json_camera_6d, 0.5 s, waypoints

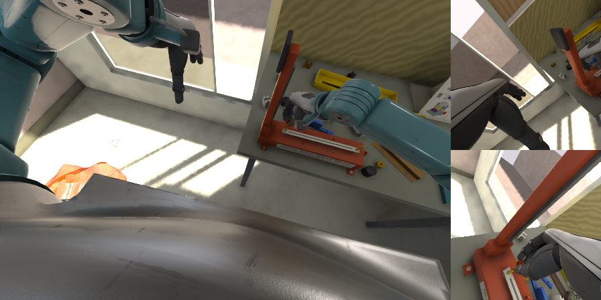R 209 -98 547, 0 43 90, -19 -89 42, 8, tips 16 36 125, 24 59 125, 6 58 126. L -77 -155 354, 0 43 90, -24 88 -42, 96, tips 15 12 123, 21 -106 124, 4 -106 125. Base. Camera 1360, 0 -43 -90
{"right": {"position": [0.209, -0.098, 0.547], "rotation": [-0.983, 0.167, -0.081, -0.185, -0.889, 0.419], "gripper": 0.008, "thumb": [0.016, 0.036, 0.125], "index": [0.024, 0.059, 0.125], "middle": [0.006, 0.058, 0.126]}, "left": {"position": [-0.077, -0.155, 0.354], "rotation": [0.972, 0.212, -0.102, -0.236, 0.876, -0.420], "gripper": 0.096, "thumb": [0.015, 0.012, 0.123], "index": [0.021, -0.106, 0.124], "middle": [0.004, -0.106, 0.125]}, "base": [0.000, 0.000, 0.000]}

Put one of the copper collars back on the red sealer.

{"right": {"position": [0.209, -0.089, 0.547], "rotation": [-0.985, 0.153, -0.075, -0.171, -0.887, 0.428], "gripper": 0.000, "thumb": [0.015, 0.041, 0.124], "index": [0.023, 0.056, 0.124], "middle": [0.006, 0.055, 0.125]}, "left": {"position": [-0.077, -0.155, 0.354], "rotation": [0.972, 0.212, -0.102, -0.235, 0.877, -0.420], "gripper": 0.096, "thumb": [0.015, 0.012, 0.123], "index": [0.021, -0.106, 0.124], "middle": [0.004, -0.106, 0.125]}, "base": [0.000, 0.000, 0.000]}
